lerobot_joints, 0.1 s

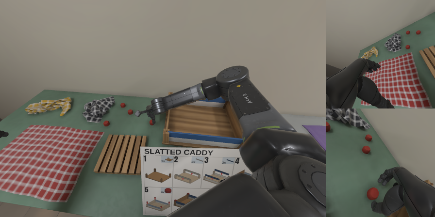R joints 88 37 -118 95 42 -50 87, 537 -176 50, 0 0 -100, 100 -3 0, 52, tips 15 14 124, 24 80 125, 6 80 125, -10 40 66, -22 39 60. L joints 76 82 -56 123 81 -76 31, 401 339 313, 0 0 -100, -98 17 0, 96, tips 15 12 123, 21 -106 124, 4 -106 125, -13 -107 122, -28 -104 102. Torso joints 393. Base. Head -25 45. Camera 65 -33 628, 64 -30 -71, -42 -91 0
{"right_j1.pos": 88.0, "right_j2.pos": 36.9, "right_j3.pos": -118.3, "right_j4.pos": 95.0, "right_j5.pos": 42.0, "right_j6.pos": -50.3, "right_j7.pos": 87.0, "right_grip.pos": 54, "right_thumb_x.pos": 15.2, "right_thumb_y.pos": 13.6, "right_thumb_z.pos": 124.4, "right_index_x.pos": 23.7, "right_index_y.pos": 80.3, "right_index_z.pos": 125.2, "right_middle_x.pos": 6.0, "right_middle_y.pos": 80.0, "right_middle_z.pos": 125.0, "right_ring_x.pos": -10.0, "right_ring_y.pos": 40.3, "right_ring_z.pos": 66.1, "right_little_x.pos": -21.7, "right_little_y.pos": 39.1, "right_little_z.pos": 59.8, "left_j1.pos": 76.4, "left_j2.pos": 82.3, "left_j3.pos": -55.9, "left_j4.pos": 122.8, "left_j5.pos": 80.8, "left_j6.pos": -76.1, "left_j7.pos": 30.7, "left_grip.pos": 100, "left_thumb_x.pos": 15.1, "left_thumb_y.pos": 12.0, "left_thumb_z.pos": 123.1, "left_index_x.pos": 21.1, "left_index_y.pos": -105.7, "left_index_z.pos": 124.2, "left_middle_x.pos": 4.0, "left_middle_y.pos": -106.2, "left_middle_z.pos": 125.3, "left_ring_x.pos": -12.5, "left_ring_y.pos": -106.9, "left_ring_z.pos": 121.6, "left_little_x.pos": -28.1, "left_little_y.pos": -104.4, "left_little_z.pos": 102.2, "t1.pos": 393.0, "forward.pos": 0.0, "left.pos": 0.0, "turn_left.pos": 0.0, "pan.pos": -25.1, "tilt.pos": 44.9}

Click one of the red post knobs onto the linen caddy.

{"right_j1.pos": 87.2, "right_j2.pos": 36.7, "right_j3.pos": -118.3, "right_j4.pos": 94.5, "right_j5.pos": 41.2, "right_j6.pos": -50.0, "right_j7.pos": 87.3, "right_grip.pos": 54, "right_thumb_x.pos": 15.0, "right_thumb_y.pos": 12.7, "right_thumb_z.pos": 124.4, "right_index_x.pos": 23.7, "right_index_y.pos": 80.0, "right_index_z.pos": 124.9, "right_middle_x.pos": 6.0, "right_middle_y.pos": 79.8, "right_middle_z.pos": 125.1, "right_ring_x.pos": -9.3, "right_ring_y.pos": 40.3, "right_ring_z.pos": 66.1, "right_little_x.pos": -21.2, "right_little_y.pos": 39.2, "right_little_z.pos": 59.4, "left_j1.pos": 76.4, "left_j2.pos": 82.3, "left_j3.pos": -55.9, "left_j4.pos": 122.8, "left_j5.pos": 80.8, "left_j6.pos": -76.1, "left_j7.pos": 30.7, "left_grip.pos": 100, "left_thumb_x.pos": 15.1, "left_thumb_y.pos": 12.0, "left_thumb_z.pos": 123.1, "left_index_x.pos": 21.1, "left_index_y.pos": -105.7, "left_index_z.pos": 124.2, "left_middle_x.pos": 4.0, "left_middle_y.pos": -106.2, "left_middle_z.pos": 125.3, "left_ring_x.pos": -12.5, "left_ring_y.pos": -106.9, "left_ring_z.pos": 121.6, "left_little_x.pos": -28.1, "left_little_y.pos": -104.4, "left_little_z.pos": 102.2, "t1.pos": 393.0, "forward.pos": 0.0, "left.pos": 0.0, "turn_left.pos": 0.0, "pan.pos": -25.1, "tilt.pos": 45.0}
